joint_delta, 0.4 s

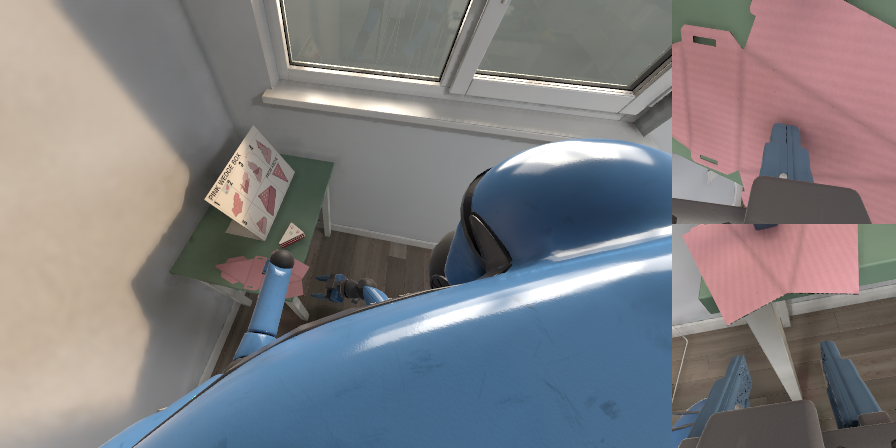R joints 0 -26 86 70 -41 -97, 331 -79 -8, 54 62 -57, 75 -66 0, 60. L joints -35 6 78 -21 -81 -3, 449 56 16, 24 27 -93, -61 -71 -36, 0. Torso joints 790. Base. Camera 88 -32 899, 44 -24 -86, -48 -88 0

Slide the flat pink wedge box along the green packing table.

R502500501498498501500 L497500488504507505505 B500500500
